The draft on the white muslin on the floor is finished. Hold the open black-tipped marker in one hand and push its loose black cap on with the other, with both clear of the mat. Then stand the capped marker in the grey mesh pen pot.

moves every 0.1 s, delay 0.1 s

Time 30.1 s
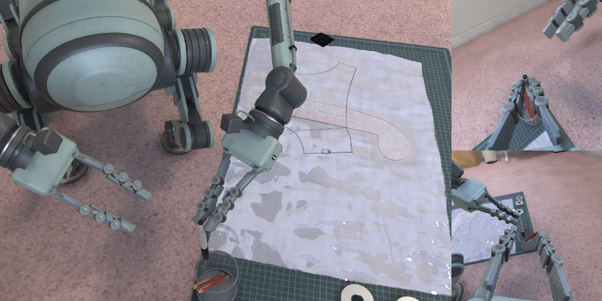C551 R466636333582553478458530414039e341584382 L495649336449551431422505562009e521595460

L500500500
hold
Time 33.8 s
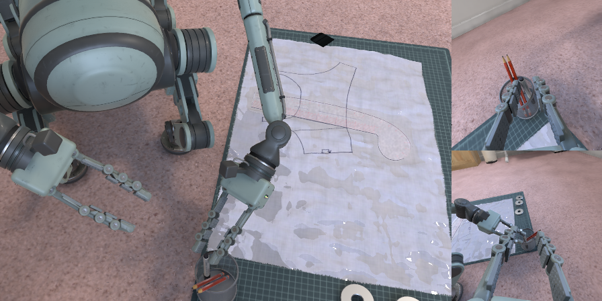C551 R466636333582553478458530414039e341584382 L495679336449551431422507562027e508600446

L502496502
L504492504
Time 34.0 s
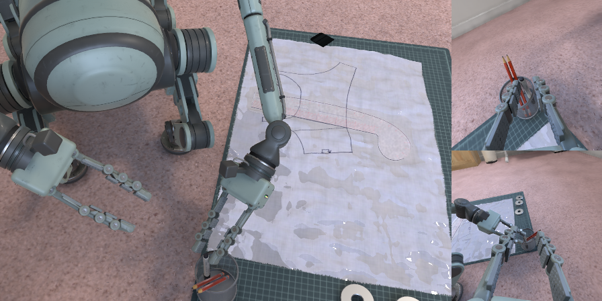C551 R466637333582553478458530414039e341584382 L495679336449551431422507562027e508600447

L506485509
L509478513
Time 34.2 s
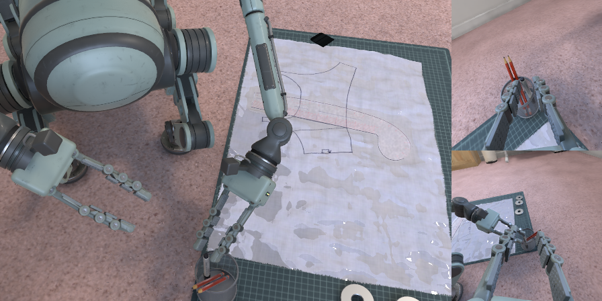C551 R466637333582553478458530414039e341584382 L496677337449551431422507562027e509600449

L511470514e521492528
L512463515
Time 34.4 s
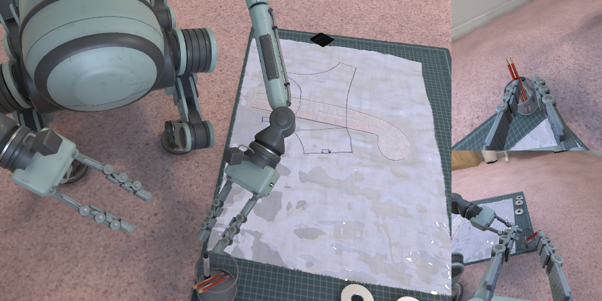C551 R466637333582553478459530414039e341584382 L498672340449551431422507562027e512599454

L511460515
L510460514
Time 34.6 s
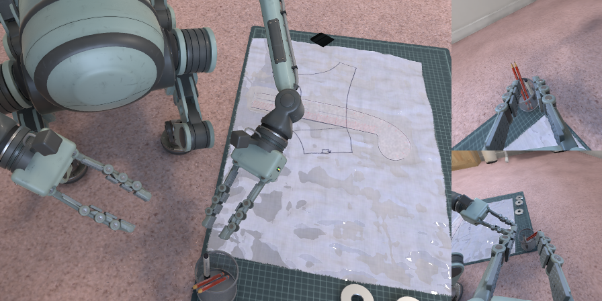C551 R466637333582553478459530414039e341584382 L501664343449551431422507562027e518596461

L508469510
L505481506
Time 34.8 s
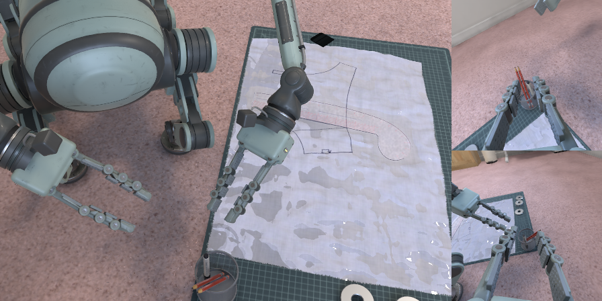C551 R466637333582553478459530414039e341584381 L503655347449551431422507562027e523593468

L502491503
hold
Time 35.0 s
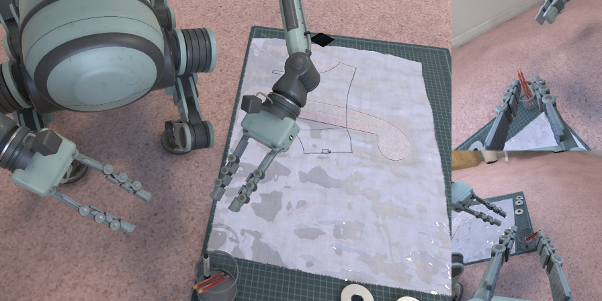C551 R466637333582553478459530414039e341584381 L504651348449551431422507562027e525591470

hold
hold
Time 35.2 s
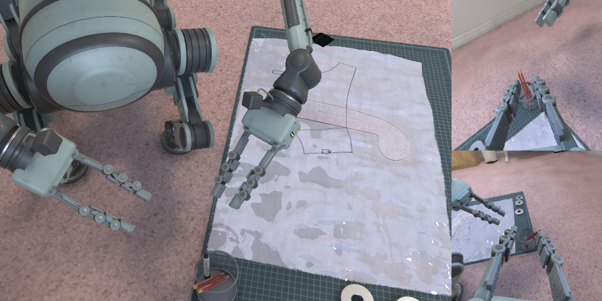C551 R466637333582553478458530414039e341584382 L504650348449551431422507562027e525591471

hold
hold
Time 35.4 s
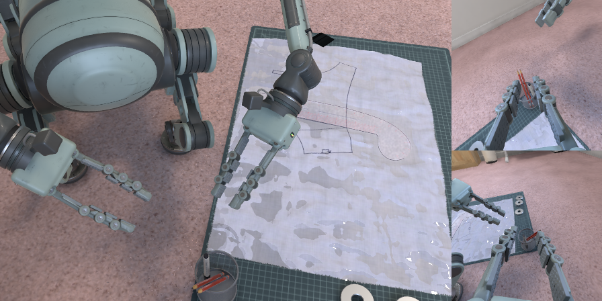C551 R466636333582553478458530414039e341584382 L504650348449551431422507562027e525591471

hold
hold
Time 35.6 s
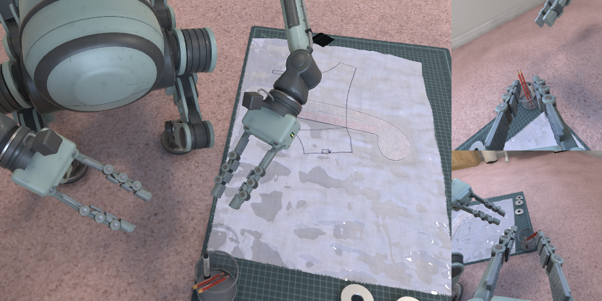C551 R466636333582553478458530414039e341584382 L504650348449551431422507562027e525591471

hold
hold
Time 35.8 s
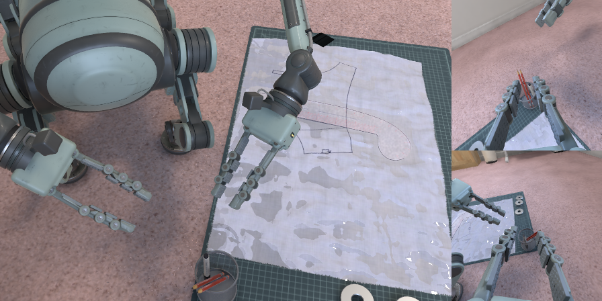C551 R466637333582553478458530414039e341584382 L504650348449551431422507562027e525591471

hold
hold
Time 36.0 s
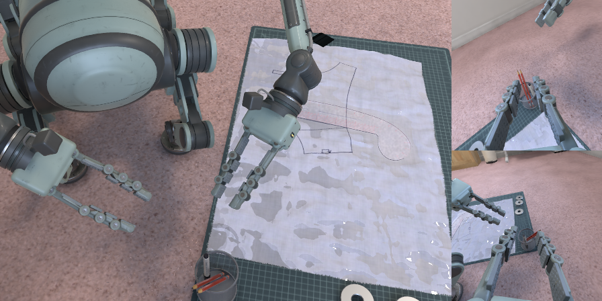C551 R466637333582553478458530414039e341584382 L504650348449551431422507562027e525591471

done
